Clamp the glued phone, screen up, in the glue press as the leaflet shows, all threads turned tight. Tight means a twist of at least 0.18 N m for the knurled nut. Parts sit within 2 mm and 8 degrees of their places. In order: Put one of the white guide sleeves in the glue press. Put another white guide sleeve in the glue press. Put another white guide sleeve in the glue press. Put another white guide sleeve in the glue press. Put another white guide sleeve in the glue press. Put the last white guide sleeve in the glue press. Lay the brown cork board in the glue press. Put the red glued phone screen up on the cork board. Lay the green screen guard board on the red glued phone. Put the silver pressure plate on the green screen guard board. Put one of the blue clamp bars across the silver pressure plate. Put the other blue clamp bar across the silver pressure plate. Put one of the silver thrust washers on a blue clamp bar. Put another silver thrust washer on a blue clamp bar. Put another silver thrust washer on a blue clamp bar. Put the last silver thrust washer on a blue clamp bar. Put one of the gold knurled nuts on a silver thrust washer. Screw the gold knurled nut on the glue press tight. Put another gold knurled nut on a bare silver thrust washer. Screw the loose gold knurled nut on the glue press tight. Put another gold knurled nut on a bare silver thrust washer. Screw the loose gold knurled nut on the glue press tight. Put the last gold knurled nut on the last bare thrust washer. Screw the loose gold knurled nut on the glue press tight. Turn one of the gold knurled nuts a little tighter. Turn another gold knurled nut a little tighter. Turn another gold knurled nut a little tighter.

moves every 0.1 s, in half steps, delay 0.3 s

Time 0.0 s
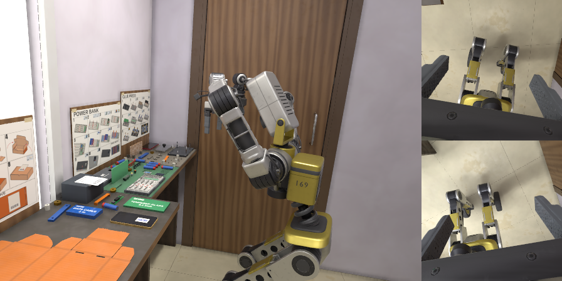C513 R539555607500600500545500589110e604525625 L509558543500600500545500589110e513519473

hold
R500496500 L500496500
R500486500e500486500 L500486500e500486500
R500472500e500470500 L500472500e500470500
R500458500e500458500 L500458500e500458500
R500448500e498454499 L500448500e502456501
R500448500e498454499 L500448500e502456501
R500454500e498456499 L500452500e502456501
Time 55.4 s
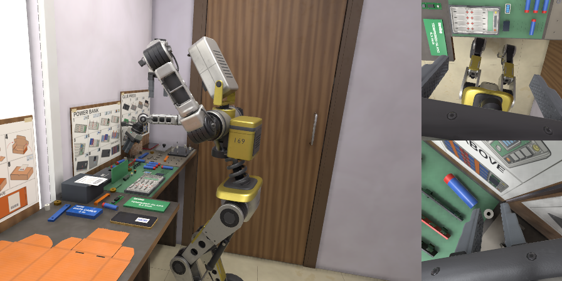C513 R384614633455589486437480575025e480564651 L444526564500600500537500593110e455487494

R502500501497504501500
R502502501496508499500
R502506501493514496500
R502510501490518493500e495496497
R503512499487524494500
R502512501486528493500
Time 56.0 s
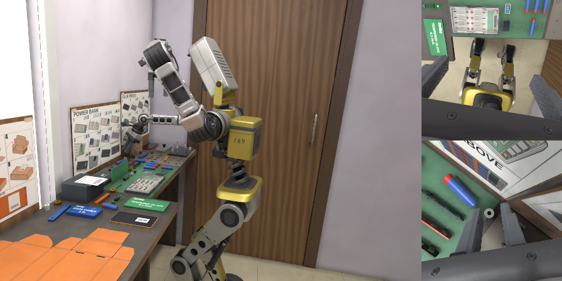C513 R385615633455588486440482578025e481565651 L444526564500600500537500593110e455487494

R503512502486528493500
R502514501486526493500
R503524499490520493500
R503532499493512496500
R503532499
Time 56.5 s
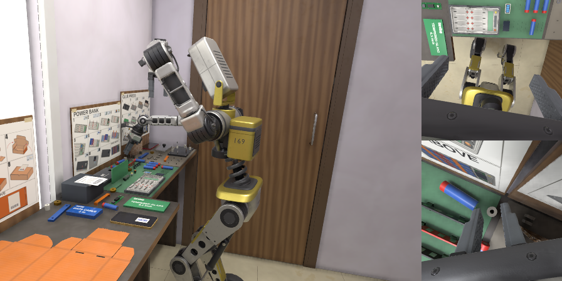C513 R385618633458590486459495591025e480565650 L444526564500600500537500593110e456487494

R500526500
R500520500
R500516500
R500510500
hold
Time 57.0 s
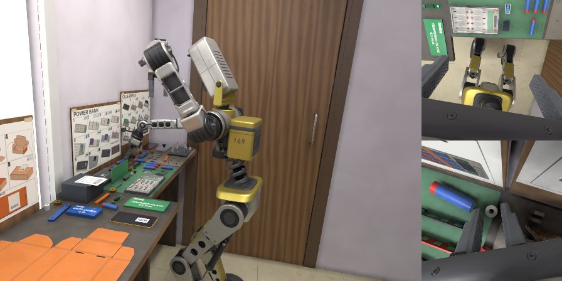C513 R386625633459590485466500594025e480568649 L444526564500600500537500593110e456487494

hold
R500498500500500500484
hold
hold
hold
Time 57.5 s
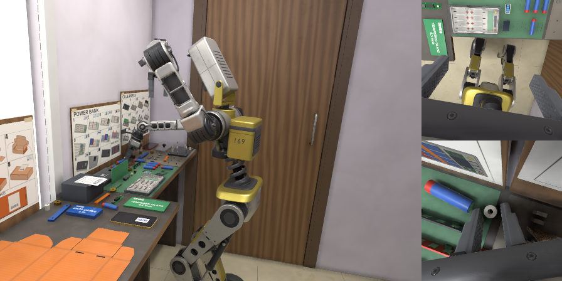C513 R386627633459590485466500594025e480569648 L444526564500600500537500593110e456487494

R500498500
R500488500
R502472501
R513448509
R528436519
R556450535500496500500
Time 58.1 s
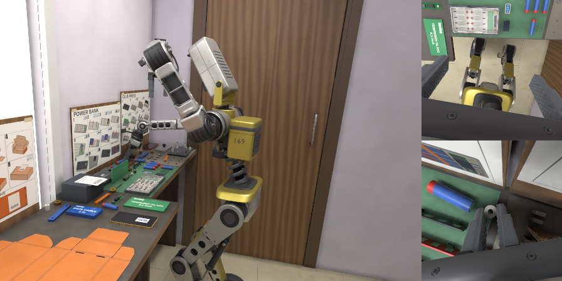C513 R386625633459590485466500594015e480569649 L444526564500600500537500593110e456487494

R580474546500492500500
R593490555498492499500
R596494555498492499500
R596496555500492500500
R595496556500492500500
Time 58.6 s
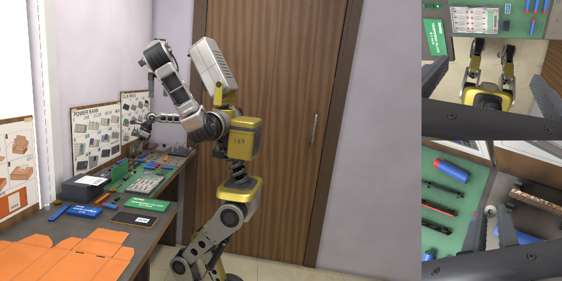C513 R399613641459590484463500593015e490564661 L444526564500600500537500593110e455487494

R595496556499492497500
R595496556499492497500
R593496555500492500500
R593496555500492500500
R593496555498492499500
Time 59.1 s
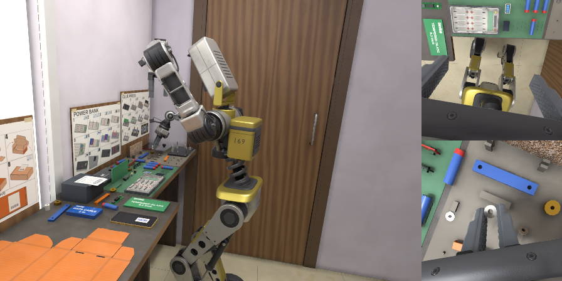C513 R424612656461590481457500590015e515563675 L444526564500600500537500593110e455487494

R593494555498492499500
R595494556500492500500
R593496555500492500500
R585496552500492500500
R575496546501494498500
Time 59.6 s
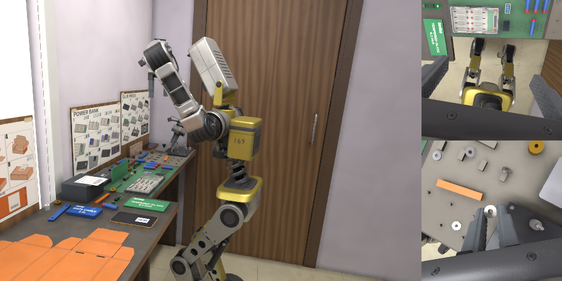C513 R449610671462590478451500587015e540558679 L444526564500600500537500593110e455487494

R557498533501496498500
R536498522
R517500511
hold
hold
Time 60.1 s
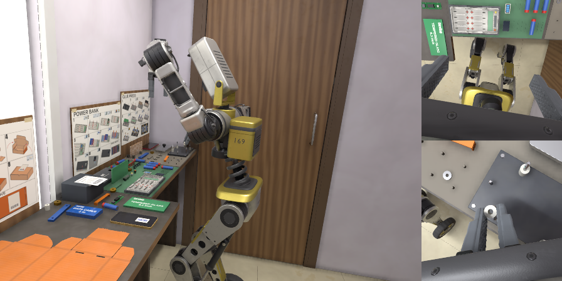C513 R469609683463590477446500584015e557551677 L444526564500600500537500593110e455487494

hold
R502504501
R502508501
R502510501
R502508501
R502506501
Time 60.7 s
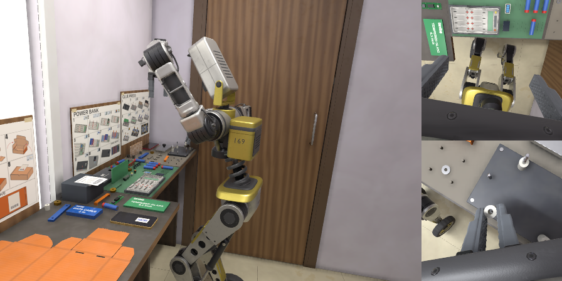C513 R470610684463590477446500584015e559550677 L444526564500600500537500593110e456487494

R502506501
R499506502
R499506502
R500508500
R501508498
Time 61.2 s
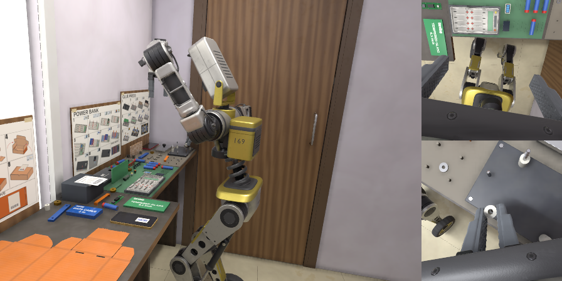C513 R470612684463590477446500584015e559550677 L444526564500600500537500593110e456487494

hold
hold
hold
R500510500
R500520500
R500524500
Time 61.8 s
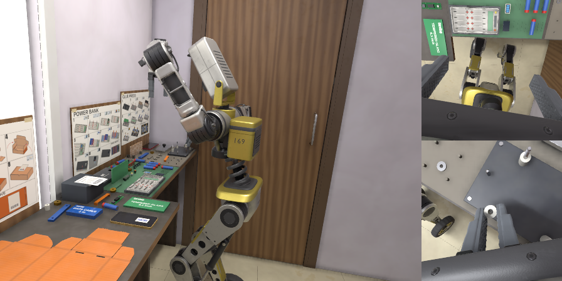C513 R470613684463590477446500584015e559551677 L444526564500600500537500593110e456487494

R500522500
R498514499
R500508500
hold
hold
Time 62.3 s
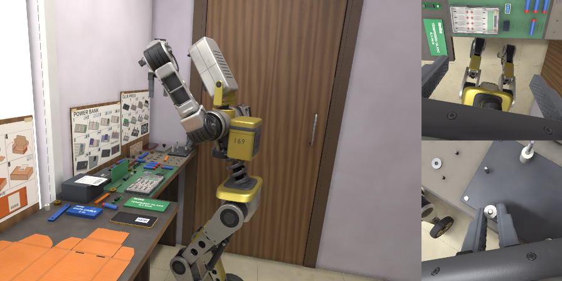C513 R470618684463590477446500584015e558551677 L444526564500600500537500593110e456487494

R500512500 L493508493
R500524500 L482518483501498503493
R500526500 L468532469501498506500
R500520500 L458544458503498507489e486518452
R501512498 L448554448503496507500e486524442
R500504500500498500510 L441560441502496508493e485530440
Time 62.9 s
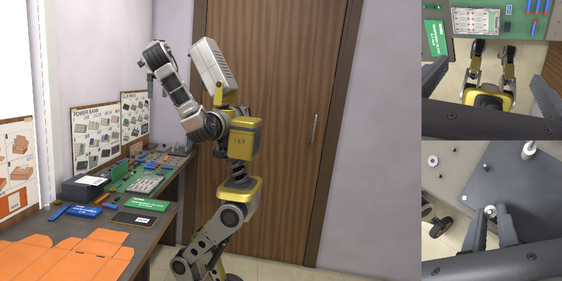C513 R470621684463590476446500584015e557552677 L443528562499600500536500593108e455488492

L439562440502496508500e485536440
R500498500500500500500 L439562440503496509494e487540441
R500488500 L439562440503496509500e480550441
R500474500 L439562440501496510493e476560443
R500448500 L439562440501496510500e485558447
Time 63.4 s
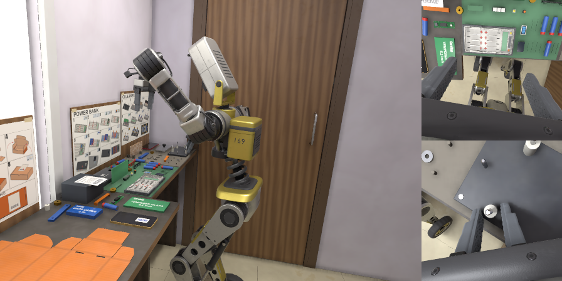C513 R470624684464590476445500584025e556553677 L429542548492600502533500594090e451495477

R501430496 L439562440502496508494e496552449
R499422473 L440562438503496509500
R500432447 L440564438503496509493e495564451
R499448430 L439562440502496508500e497564455
R500462428 L439562440501496510494
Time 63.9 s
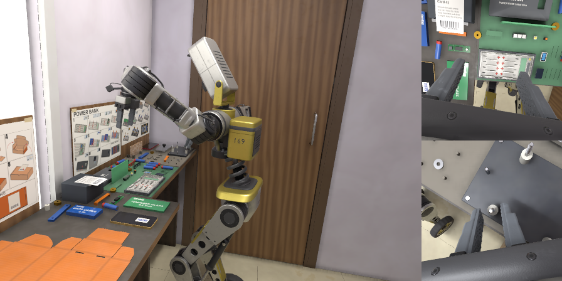C513 R470614684463590477446500584025e559551677 L413559532484599504530501595071e447510463

R502478443 L439562440502496511500e507558464
R500486464 L439562440503496509493e508558467
R499494483 L439562440502496508500e509550472
L439560440502496508494e508548477
R500500500 L439560440502496511500
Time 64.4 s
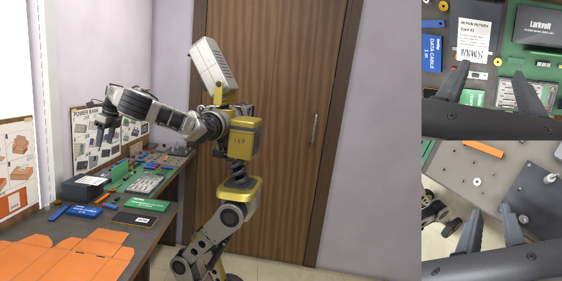C513 R471601668463590477446500584025e563548675 L397576516476597506527501596058e447526451

L440562438502496511493
L439562440503496509500
L439562440502496508494
L439562440502496508500
L441560441503496509495
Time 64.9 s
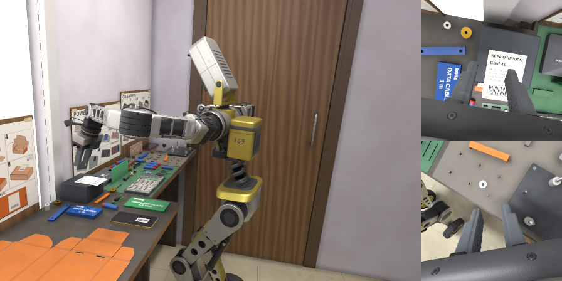C513 R470600666463590476446500584025e563548675 L380592500467594507523501597038e449538445

L445554446503496509500
L452548453502496508500
L465534467500498507500
L477522477
L488510489501498503500
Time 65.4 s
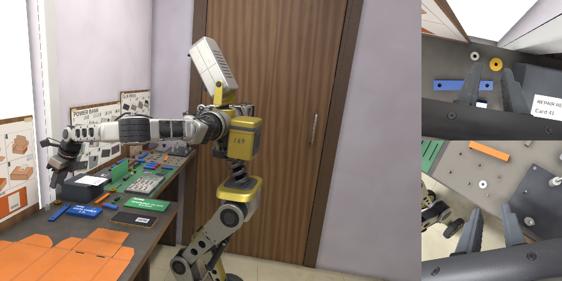C513 R470600666463590476446500584025e563548675 L365609484460591508519500598027e448543445

L497504498502498501497
L502500501500500500500
hold
hold
hold
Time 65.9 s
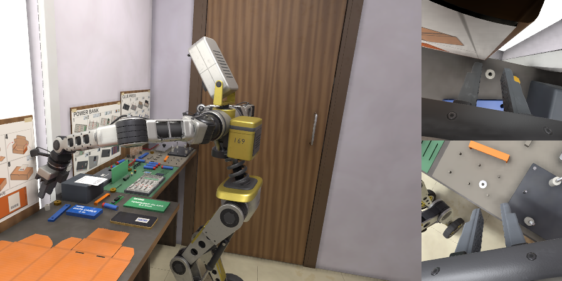C513 R470600666463590476446500584025e563548675 L359614478457590508518500598024e446544447

R512500496 L502508501
R527500489 L503520502
R547500481 L503538502
R560500475e558476471 L503546502
R553498478 L503542499
R536498486 L503530499
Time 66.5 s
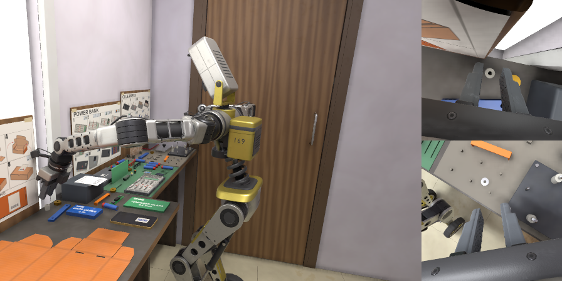C513 R473600665463590476446500584025e565546674 L360616479457590508518500598024e446545447

R519500493 L500520500
L500516500
hold
hold
hold
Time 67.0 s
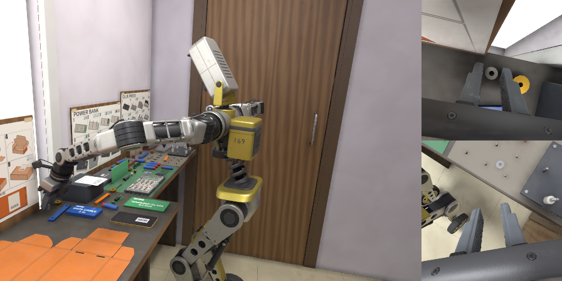C513 R484600660463590477446500584025e576541668 L360626479457590508518500598024e444547449

L499500502500500500485
hold
L500500500
hold
L500494500
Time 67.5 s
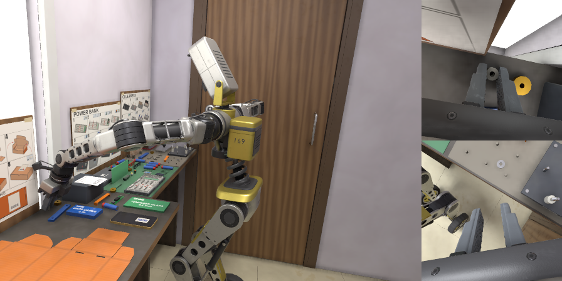C513 R484600660463590476446500584025e576541668 L360627479457590508518500598015e444547449

L500482500
L500460500
L502436501
L506418513
L512410529
L522422551
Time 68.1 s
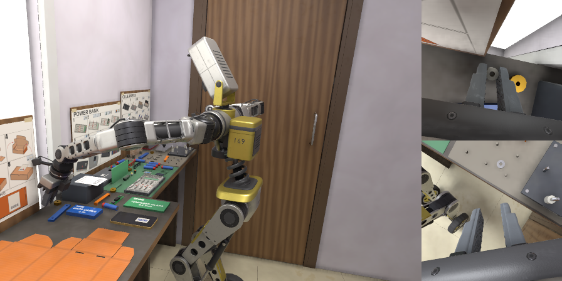C513 R484600660463590476446500584025e576541668 L360621479457590508518500598015e445546448

L530444573
L536468589
L539486596e482478519
L541496597
L542498598
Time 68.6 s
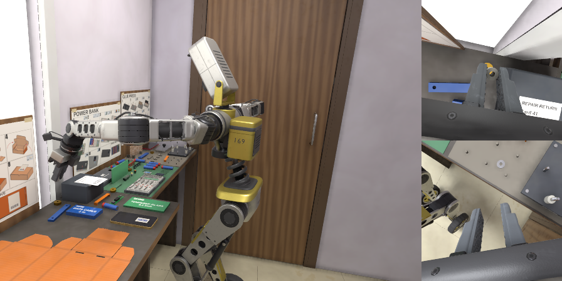C513 R484600660463590476446500584025e576541668 L365602492457590507518501598015e448542446

L542498598
L542498598
L542498598e464476553
L541498597
L541496597
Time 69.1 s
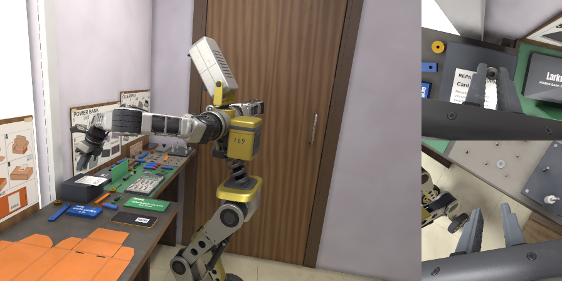C513 R484600660463590476446500584025e576541668 L376600518457590507518501598015e441538454

R500500500 L544498597
L544498597
L541496597
L539498593e478484584
L536498587
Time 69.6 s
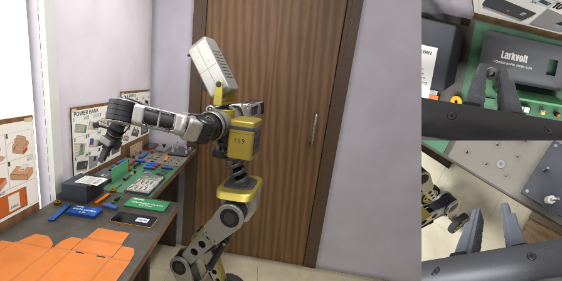C513 R484600660463590476446500584025e576541668 L388600544457590507518501598015e431533470

L528496569502500501500
L521498548
L510498524
L503500509
hold
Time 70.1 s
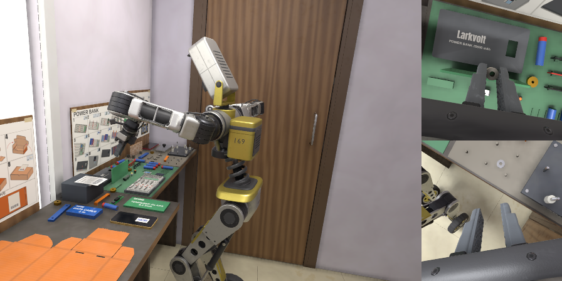C513 R484600660463590476446500584025e576541668 L397599566457590508518500598015e425530491

hold
hold
B500500497
B500500487
B500500472
R502500501 L502500501 B500500457
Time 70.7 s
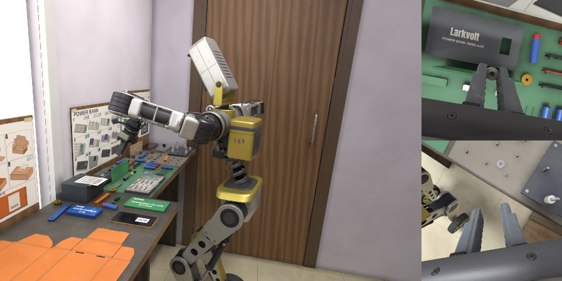C513 R484600660463590476446500584025e576541668 L398599568457590508518500598015e425530494

B499500445
R502500501 L501500503 B499500436
R503500499 B500500430
B501500426
L500500500 B500500426
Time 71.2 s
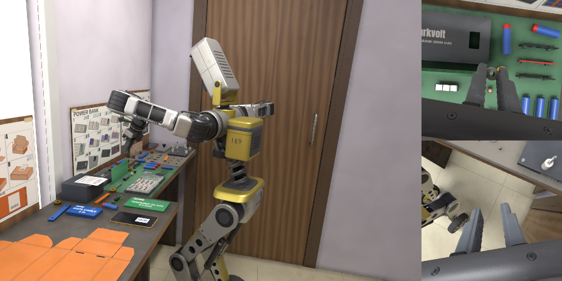C513 R501600665461590482458500591025e590541662 L402599586459590514532500595015e419530506

B500500428
B500500434
B500500443
B500500455
B500500468
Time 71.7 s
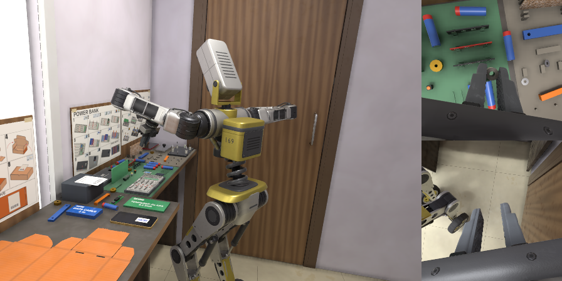C513 R533600668457590493484500599025e618541641 L416599619464590524556500583015e412530537

R497500501 L498500499 B500500483
B504500495
R497500501 L498500496 B517500501
B533500501
B545500501
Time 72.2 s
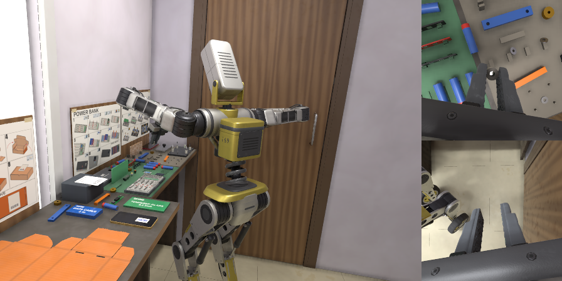C513 R548600667456590498496500600025e631541627 L426599632467590529566500575015e411530555

B546500500
B538500500
B522500500
hold
hold
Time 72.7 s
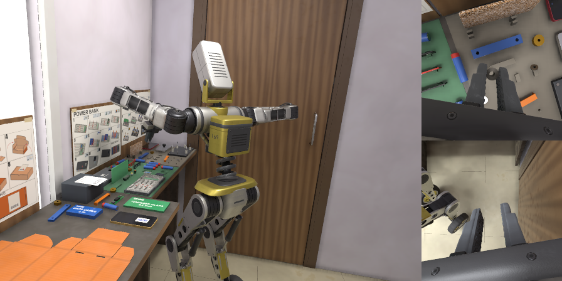C513 R535600682457590498496500600025e620541641 L414599647467590529566500576015e401529567

hold
hold
hold
hold
L508502506
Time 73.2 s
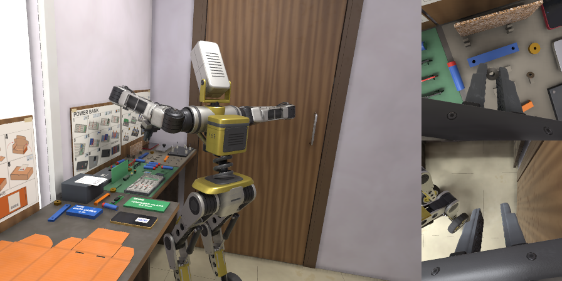C513 R534600685457590498496500600025e617541645 L412599649467590529566500575015e398530572

L522508514
L541514525500498500500
L558520536
L571524548500496500500
L579526551500496500500
L583528553500496500500
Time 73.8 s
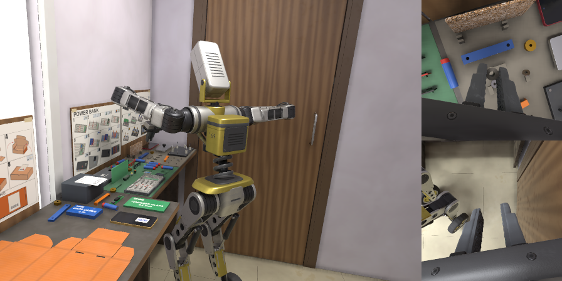C513 R534600685457590498496500600025e617541645 L416600652467590528565500576015e400530576

L583528553
L583528553502496501500
L581526552
L576526548501498498500
L566522542501498498500
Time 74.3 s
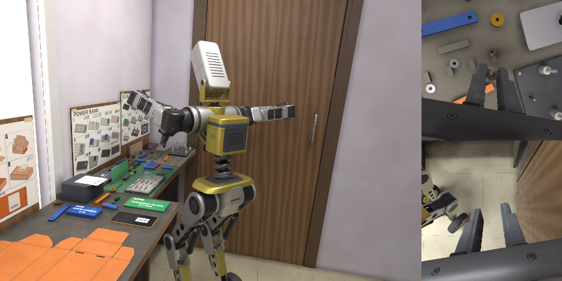C513 R534600685457590498496500600025e617541645 L437607665466590527563501578015e413535596

L544520527
L522518514
L506510506
L502504501
hold
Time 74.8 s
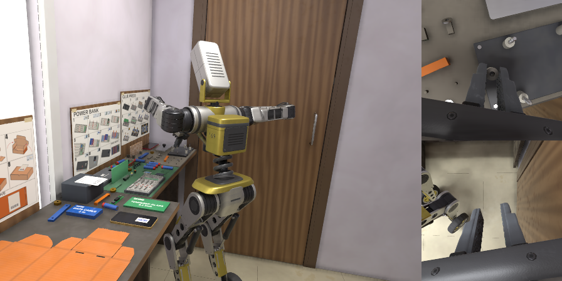C513 R534600685457590498496500600025e617541645 L455614677465590526560500580015e430542609

hold
L501504498
L501506498
L504508498
L504508498
L501508498
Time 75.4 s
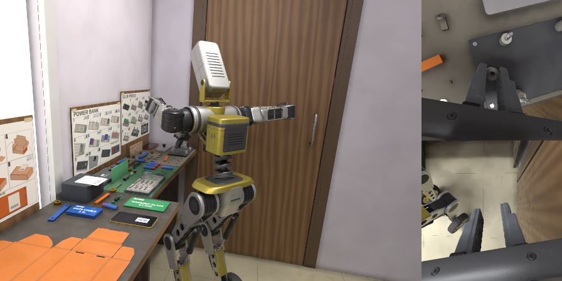C513 R534600685457590498496500600025e617541645 L456616677466590527561500580015e431544610

L500506500
L500506500
L500506500
L500508500
L500508500
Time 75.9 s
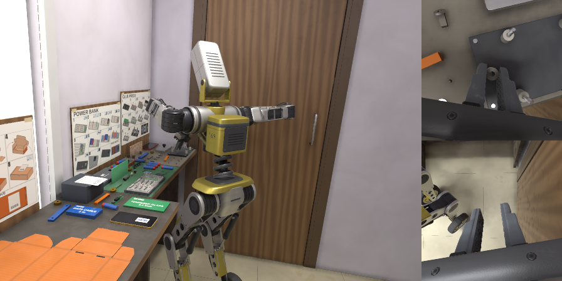C513 R534600685457590498496500600025e617541645 L456618677466590527561500580015e432545610

hold
hold
hold
L497510501
L497518501
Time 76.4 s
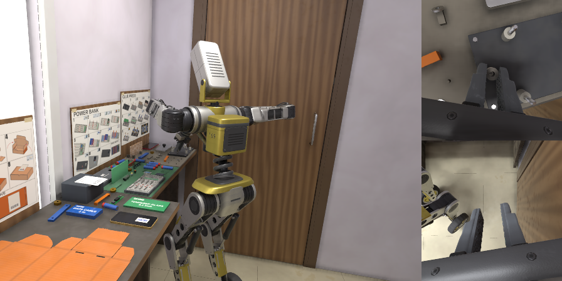C513 R534600685457590498496500600025e617541645 L457619677466590526561500580015e432546610

L497520501
L497516501
L497510501
L497504501500498500510
hold
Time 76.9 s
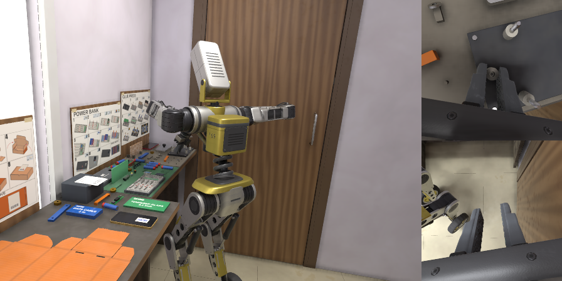C513 R534600685456590498496500600025e617541645 L457622677466590527561500580015e432547610

hold
hold
L501498498
L501488498
L500470500
L499442502
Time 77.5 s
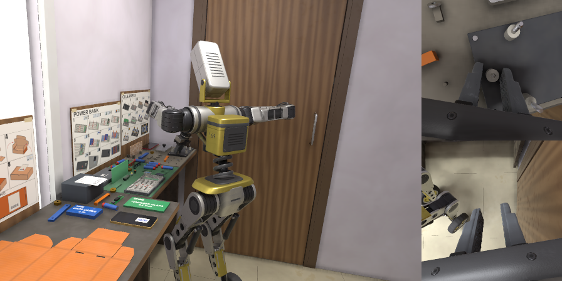C513 R534600685457590498496500600025e616541645 L456623677466590526560500580025e432548610

L497422501500498500500
L487434498503490499500
L474460495505478496500
L465482495507468493500
L460492495510464492497
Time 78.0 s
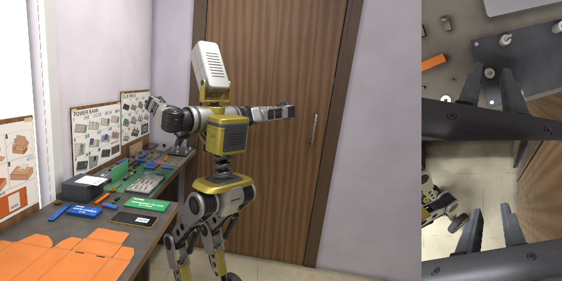C513 R534600685456590498496500600025e617541645 L456610677465590526559499581025e431542609

L457496495509464494500
L458496494509464494500
L458496494510464492500
L458496494510464492500
L458496494510464492500
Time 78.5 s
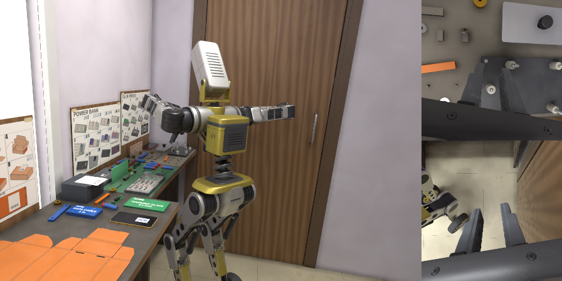C513 R534600685457590498496500600025e617541645 L446606675463590522533490594022e426539606

L458496494509462494500
L458496494507464493500
L459496497508464491497
L457496495510464492497
L458496494509464494500
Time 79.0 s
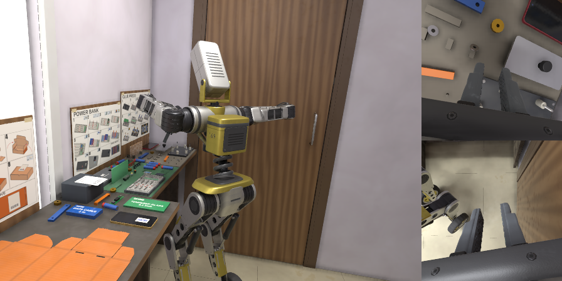C513 R534600685457590498496500600025e617541645 L435605674462591518498480598022e421539603

L458496494509464494500
L460496495510464492500
L460498495510464492500
L460496495509462494500
L458496494509462494500
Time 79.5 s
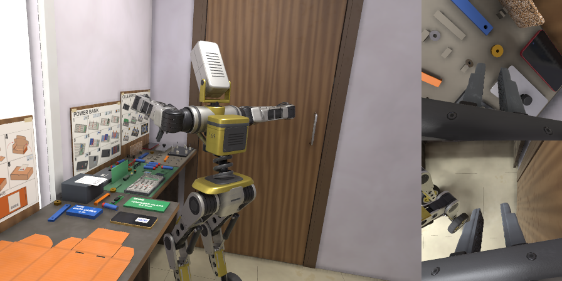C513 R534600685456590498496500600025e617541645 L424604672464592513465474590019e417540600

L458496494510464492497
L460498495510464492497
L460496495509464494500
L460496495509464494500
L460496495510464492500
